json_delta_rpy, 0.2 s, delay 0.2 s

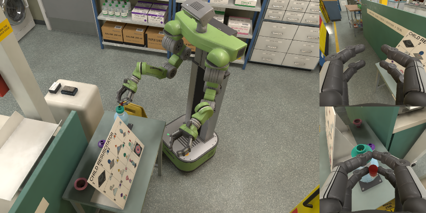R 573 -100 227, 82 23 -52, 27 -96 0, 0, tips 18 -6 145, 18 6 146, -18 15 147, -18 -14 146. L 586 443 358, 93 24 -27, 25 -97 0, 29, tips 19 23 146, 18 -22 146, -18 -23 146, -18 23 147. Base. Camera 1048 919 1392, -41 -53 -74, -80 61 0

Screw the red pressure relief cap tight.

{"right": {"position": {"x": -0.1, "y": 0.2, "z": 2.8}, "thumb": {"thumb_x": 0.5, "thumb_y": -3.6, "thumb_z": 1.8}, "index": {"index_x": 0.0, "index_y": 4.7, "index_z": 2.8}, "middle": {"middle_x": 0.0, "middle_y": 4.8, "middle_z": 1.9}, "ring": {"ring_x": 0.0, "ring_y": -4.7, "ring_z": 2.4}}, "left": {"grip": 0.24}}
